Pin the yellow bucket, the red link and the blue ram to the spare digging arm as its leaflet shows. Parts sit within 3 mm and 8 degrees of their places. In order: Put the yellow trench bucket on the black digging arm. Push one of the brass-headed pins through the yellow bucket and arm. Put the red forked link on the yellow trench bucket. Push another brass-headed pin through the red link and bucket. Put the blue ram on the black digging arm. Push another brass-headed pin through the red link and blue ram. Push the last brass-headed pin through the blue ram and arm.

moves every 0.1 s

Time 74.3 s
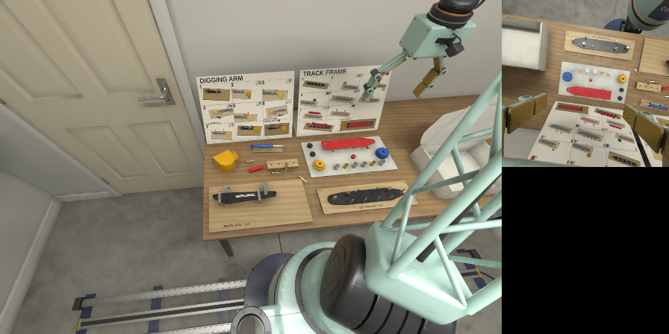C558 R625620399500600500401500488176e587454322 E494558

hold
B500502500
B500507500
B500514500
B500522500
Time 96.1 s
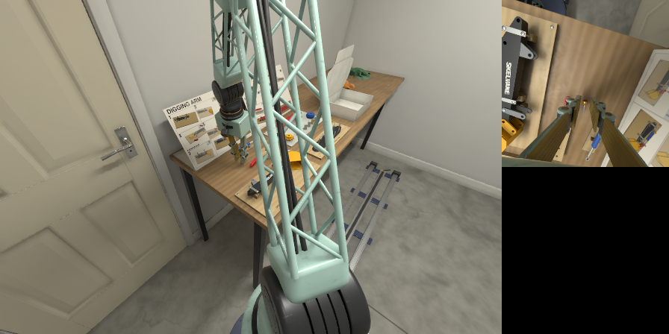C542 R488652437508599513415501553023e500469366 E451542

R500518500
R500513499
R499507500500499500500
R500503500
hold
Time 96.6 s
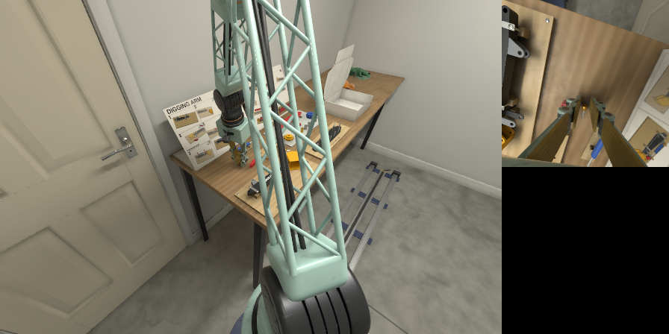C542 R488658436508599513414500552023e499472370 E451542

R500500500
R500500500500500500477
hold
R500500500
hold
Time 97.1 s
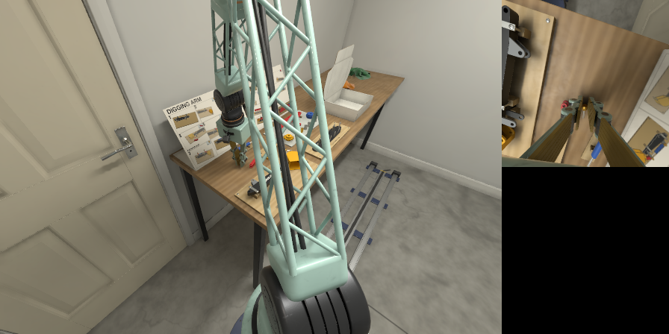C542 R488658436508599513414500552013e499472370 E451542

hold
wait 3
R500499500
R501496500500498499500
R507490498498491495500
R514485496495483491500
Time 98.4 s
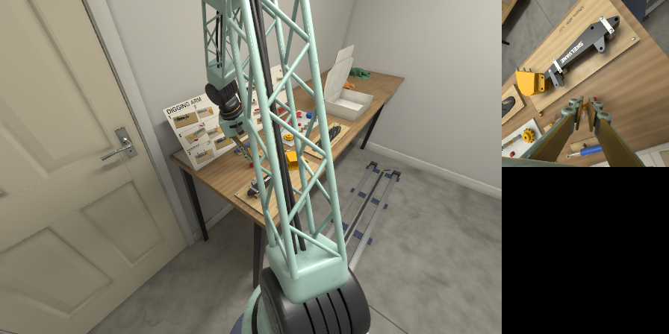C542 R504647432536593507409536481012e496469366 E451542

R534482492480460468500
R534483492478461467500
R533483493476463466500
R532482493475465466500
R531483493474467465500
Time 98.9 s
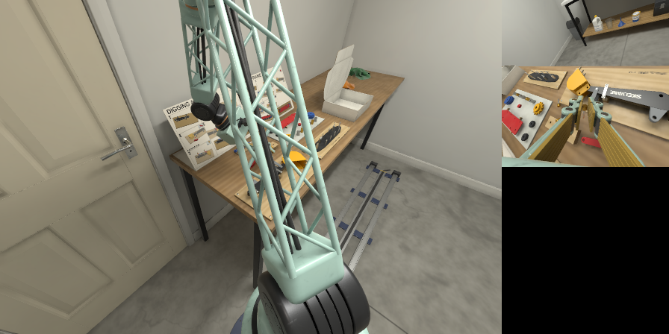C542 R522638428572568513471547417012e484475369 E451542

R531483492472469465500
R529485493472471465500
R525491494476477469500
R518499496482483476500
R510508498489491485500
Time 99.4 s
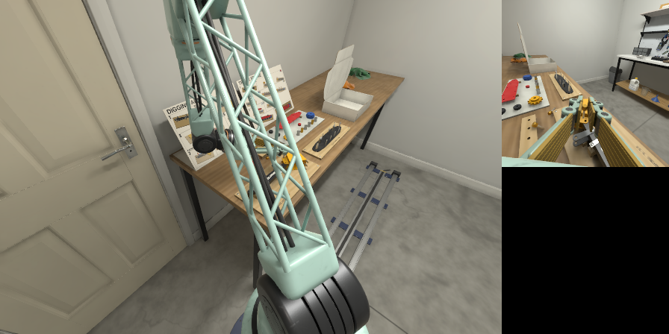C542 R535632425589534530530505405012e472488379 E451542

R504514499495496493500
R501512499
R501506499
hold
hold
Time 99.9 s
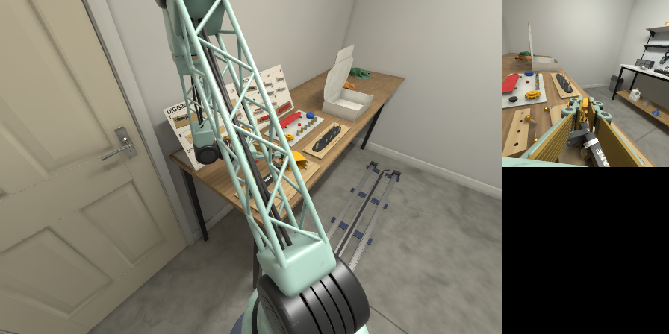C542 R537636425590529532533499406012e468495384 E451542

hold
hold
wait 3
R499501500
hold
R500503500
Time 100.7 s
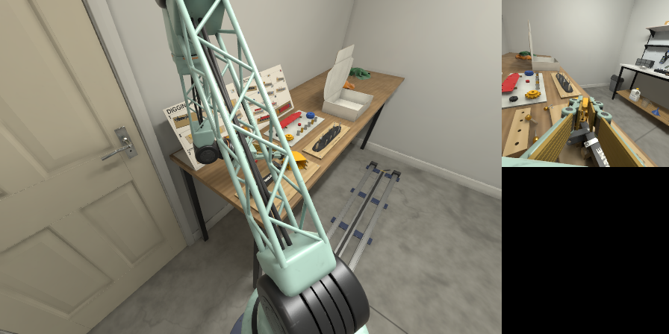C542 R536637425590529532533499406012e468495384 E451542

R500505500
R500508501
R500510501
R500511500
R500512500
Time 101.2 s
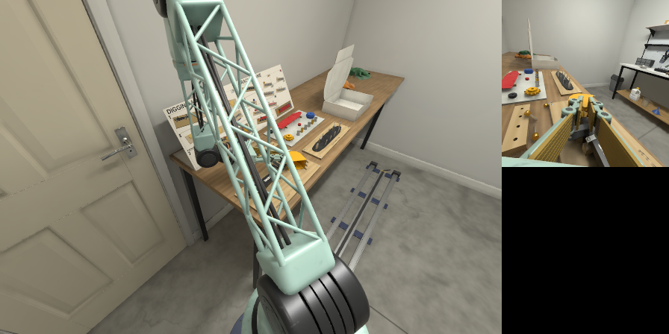C542 R536641425590529532533499406012e466499387 E451542

R500512500
R500511500
R499508500
R500505500
hold
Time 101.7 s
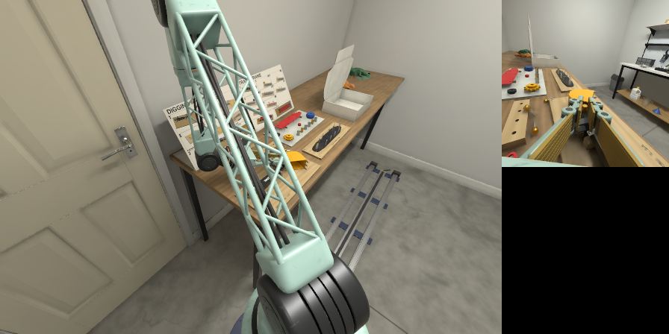C542 R536645425590529532533499406012e465503391 E451542

hold
hold
R500501500500500500510
R500501500500500500506
hold
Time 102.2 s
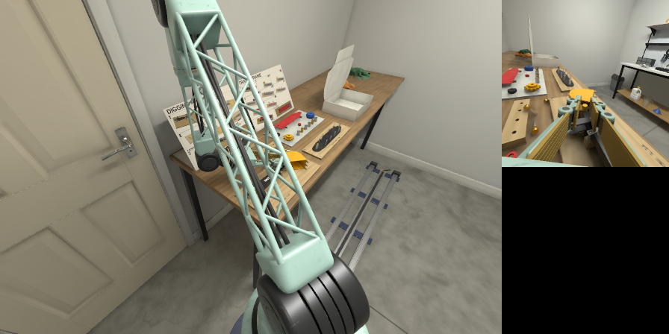C542 R536646425590529532534499406020e465503391 E451542

hold
hold
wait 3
R500499500
R500496500
R499489500499500501500
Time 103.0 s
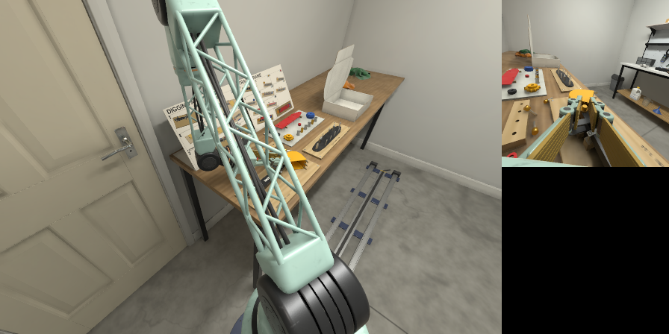C542 R536644425590529532533499406018e465502390 E451542

R496483501498498502514
R486484505495491507500
R475489510492484513500
R465497513488477518500
R457506517485473521500
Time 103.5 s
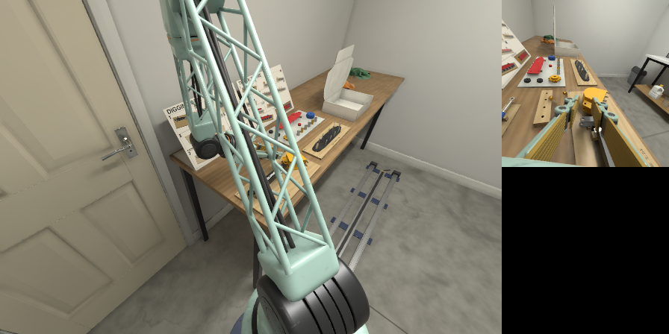C542 R525640430573550547556495417032e472484375 E451542

R453511517484471522500
R450512518483469522500
R456512515485472519500
R469512510489480514500
R483511505493488509500
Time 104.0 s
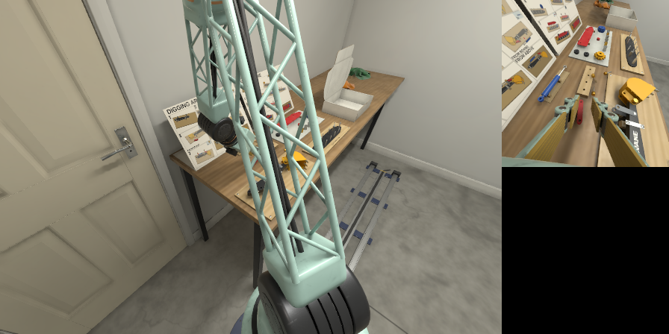C542 R504646437535577554586497448032e488468361 E451542

R493506502497494506500
R499502501
R500501501
hold
hold
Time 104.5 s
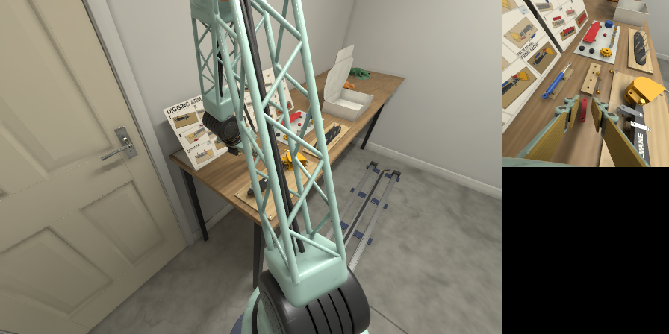C542 R503647437530579554587500451032e491467361 E451542

hold
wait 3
R500502500500500500492
R500504500
R500511500500499500500
R499516500
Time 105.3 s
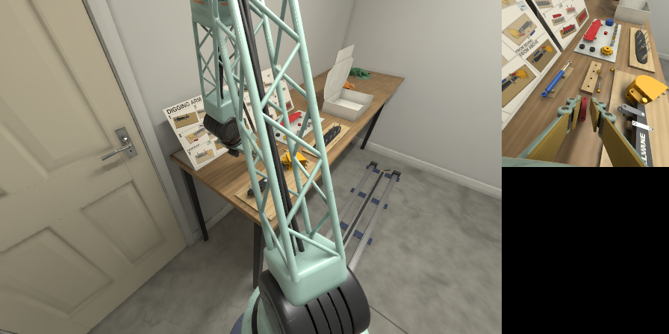C542 R504650437530579554588500452024e491469363 E451542

R499517501
R499514500
R500508500
hold
hold
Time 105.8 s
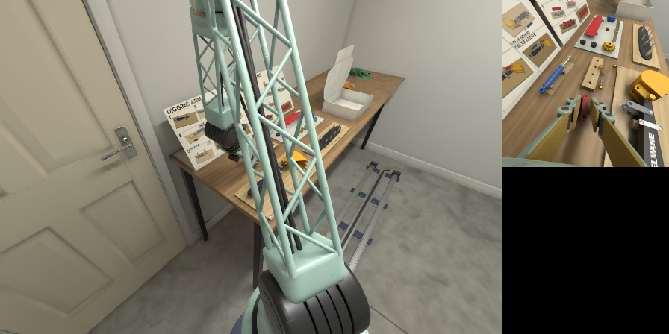C542 R503655437530579554588500452024e488473369 E451542

R500500500500499500475
hold
hold
hold
hold
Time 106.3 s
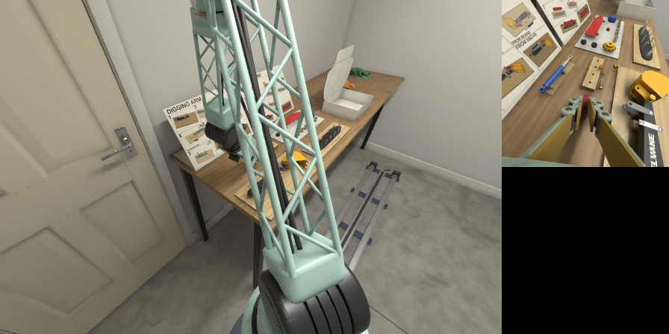C542 R503655437529579554588500453014e488473369 E451542

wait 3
R500499500
R501497500500501500500
R502490500500502500500
R506482500500504500500
R518477499500510499500
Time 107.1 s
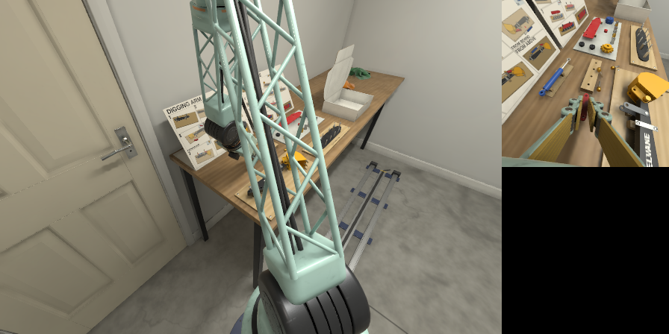C542 R504652437530579554587500451013e490470365 E451542

R531477499500518498500
R539481498500524498500
R541484497500528498500
R538491497500527499500
R531499498499522499500
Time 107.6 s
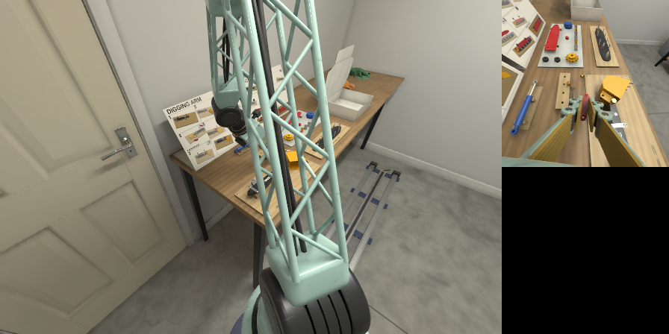C542 R523642437549579537561500421013e497466362 E451542

R520507498500515499500
R510514498
R504514496
R502510496500500499500
R501505496
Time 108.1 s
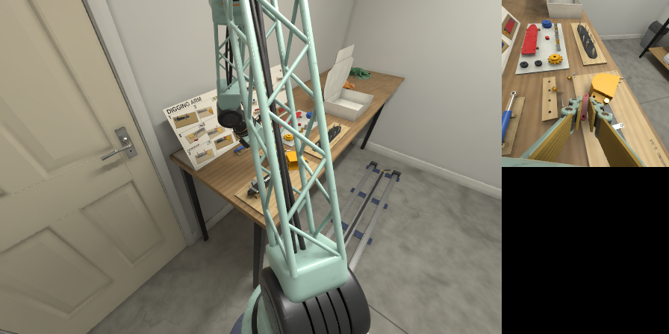C542 R529646435554578531550500413013e497471368 E451542

R501502498
hold
hold
hold
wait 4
R500500499
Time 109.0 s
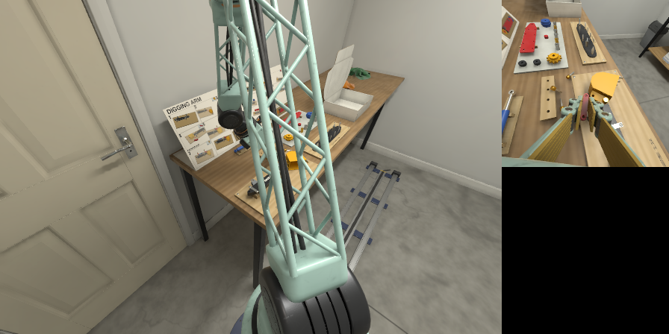C542 R529647435554579530550499413013e497471369 E451542

R501500499501500501500
R502500497
R503500495501499501500
R503500494
R504500493
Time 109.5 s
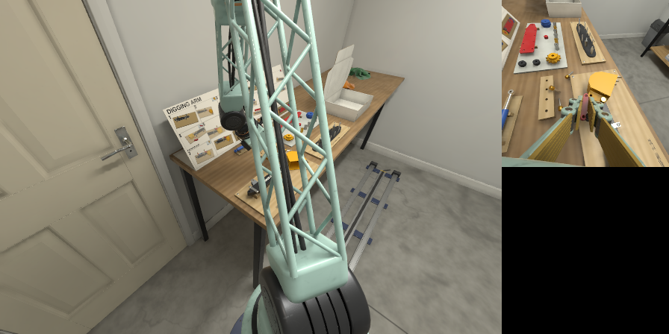C542 R530647433553579532550501414013e498470368 E451542

R504500494
R504500495500501500500
R502500497
R501500498
hold
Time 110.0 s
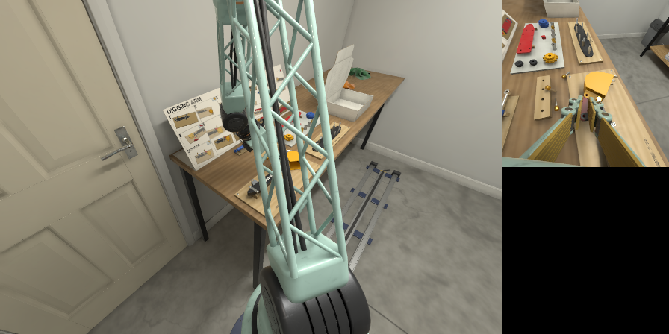C542 R531647431553579532550501413013e499469367 E451542

hold
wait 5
R500500500500500500510
R500500500500500500505
hold
hold
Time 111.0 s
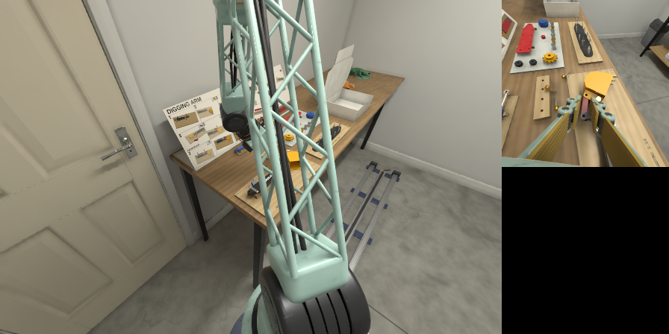C542 R531647431553579532550501413024e499469367 E451542

hold
hold
hold
hold
hold
R500499500
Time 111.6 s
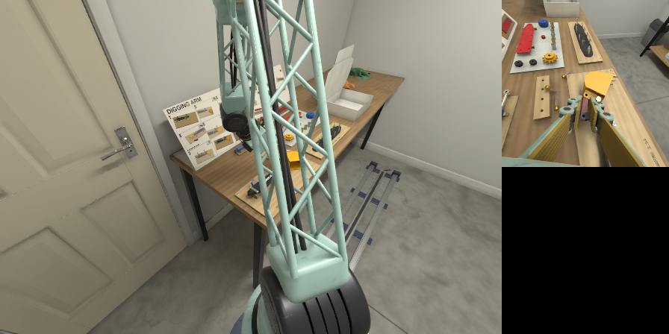C542 R531647431553579532550501413019e499469367 E451542

R500497500
R500491503501503501500
R500485507502508501513
R499485516504518502500
R498490524505527504500
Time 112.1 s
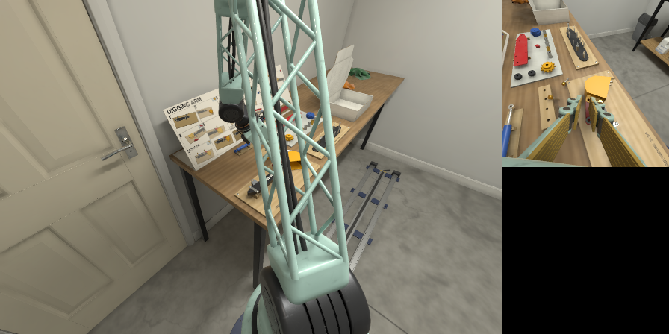C542 R531642435556579526534507406025e500468365 E451542

R498496530505534506500
R498498530505536508500
R497500531505537510500
R498501531504538512500
R498502532503539515500
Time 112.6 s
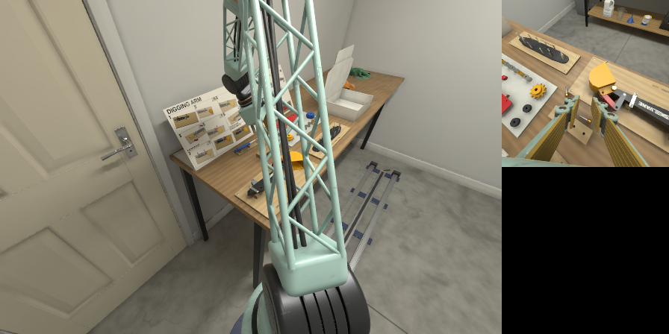C542 R529641451548588495467513407032e504476378 E451542

R498503532502539517500
R498503530502537518500
R499507523502527515500
R500508515501516511500
R500507506501507506500
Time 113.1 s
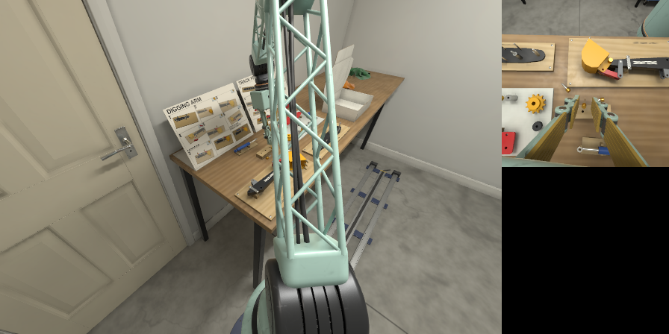C542 R528643462519596478425500434032e518485390 E451542

R500504502
R500502499
hold
hold
hold
hold
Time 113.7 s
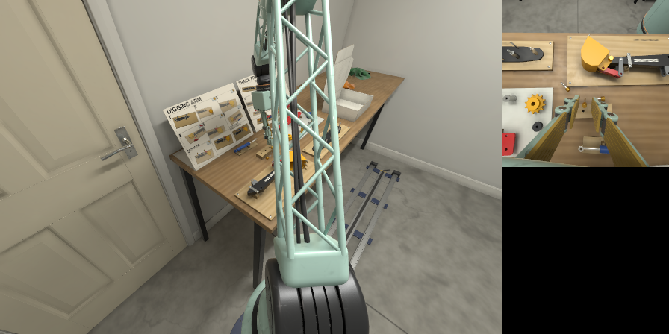C542 R528644462518596479424500435032e519485391 E451542

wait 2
R500502500500501500490
R500504500
R500511500500501500500
R500517500500502500500
R500518500
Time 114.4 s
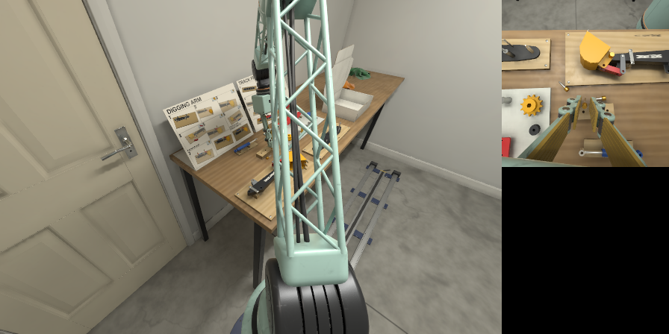C542 R528649462518596479423500437022e519488393 E451542

R500514500
R500507500
hold
R500501500
R500500500500500500478
hold
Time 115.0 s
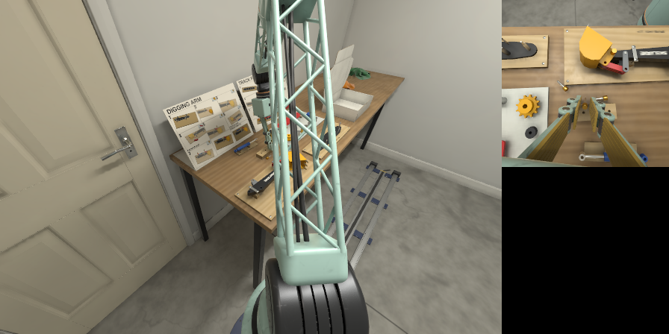C542 R528652462517596479423500437022e519490395 E451542

hold
hold
hold
hold
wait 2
R500499500
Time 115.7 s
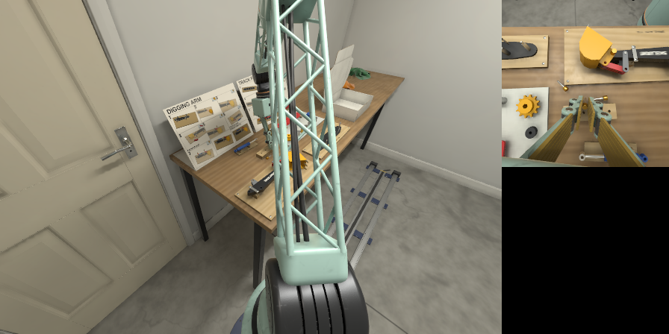C542 R528652462518596479423500437012e519490395 E451542

R500497499501501500500
R501492497502506498500
R502487494504512496500
R502486490507521493500
R503488485509528490500
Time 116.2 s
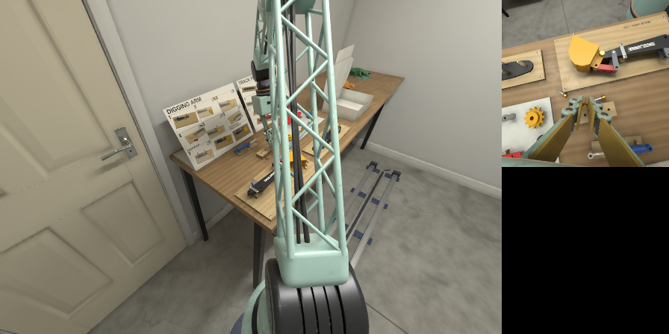C542 R529648460519596481413508452012e519485390 E451542

R503490484510531490500
R504491484511532490500
R504491484512532491500
R504491483512532492500
R504491483513532493500
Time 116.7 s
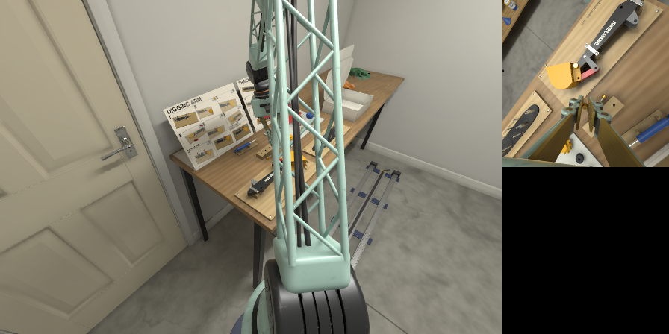C542 R531643452526596489404527511012e517476380 E451542

R504491484513532494500
R503491484513532495500
R503491484513532496500
R504492484514532496500
R504491483514532497500
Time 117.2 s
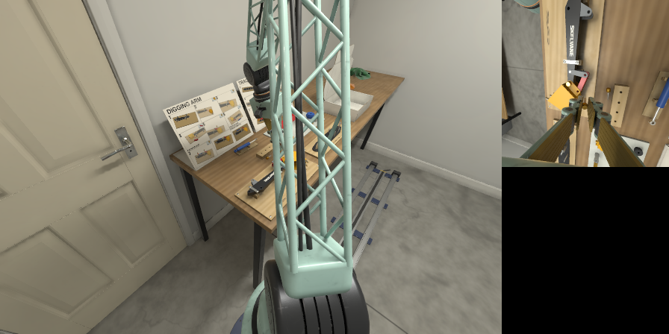C542 R533638442531595498434522572012e516468369 E451542

R504491484515532498500
R504492484515531499500
R504494485514530500500
R503498487511524500500
R502503491507517501500
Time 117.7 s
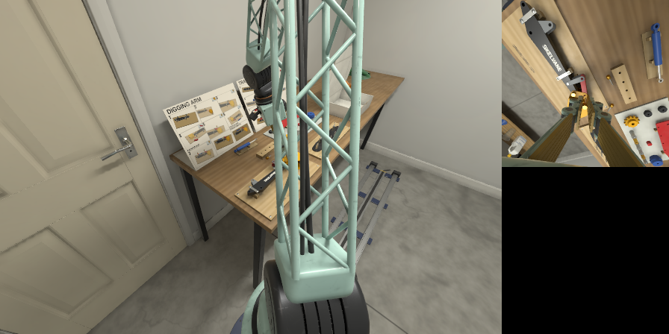C542 R535635435532594506478501598012e517462359 E451542

R501505496503509500500
R500504499
hold
hold
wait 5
R500501500
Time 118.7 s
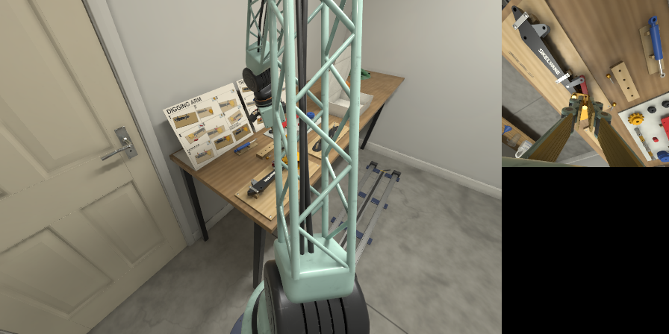C542 R535637434533594506483500599012e517462360 E451542

hold
R501503500
R501505500501500501500
R501507500
R500508500
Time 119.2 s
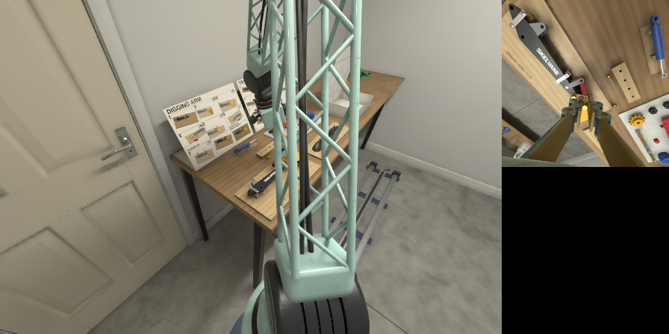C542 R536639434532595506483499599012e517463361 E451542

R500510500
R500511500
R500511500
R500510500
R500507500
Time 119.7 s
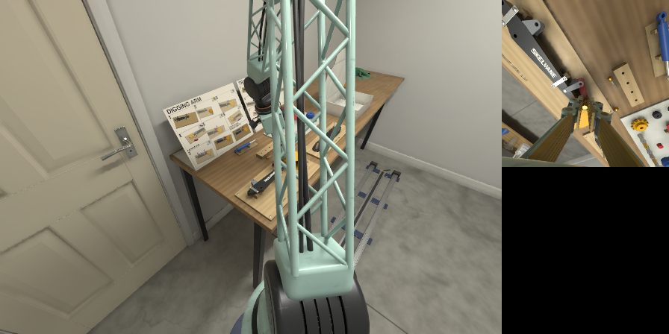C542 R536644434532595506483499599012e517465365 E451542

R500504500
hold
hold
hold
R500500500500500500510
R500500500500500500506
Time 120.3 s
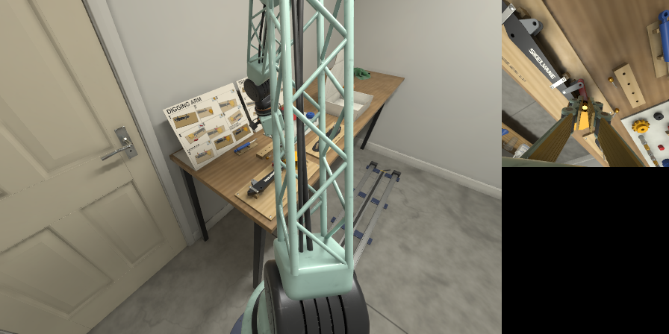C542 R536645434532595506483499599012e516466366 E451542

hold
hold
hold
hold
R500498500
R499496501
